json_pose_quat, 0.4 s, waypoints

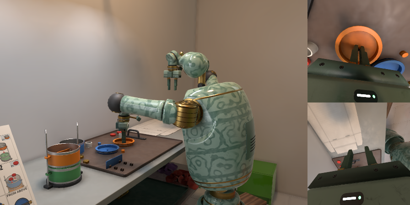R 464 -355 307, -1 0 -100, -100 -1 1, 36. L 565 57 23, 1 0 -100, -49 87 0, 7. Base. Camera -320 1243 462, 50 -86 -14, -86 -50 1
{"right": {"position": [0.464, -0.355, 0.307], "rotation": [0.003, 0.709, -0.705, -0.002], "gripper": 0.036}, "left": {"position": [0.565, 0.057, 0.023], "rotation": [0.004, -0.256, 0.967, 0.001], "gripper": 0.007}, "base": [0.000, 0.000, 0.000]}

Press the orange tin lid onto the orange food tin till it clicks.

{"right": {"position": [0.464, -0.355, 0.308]}, "left": {"position": [0.556, 0.120, 0.092], "rotation": [0.002, -0.433, 0.901, 0.001], "gripper": 0.000}}
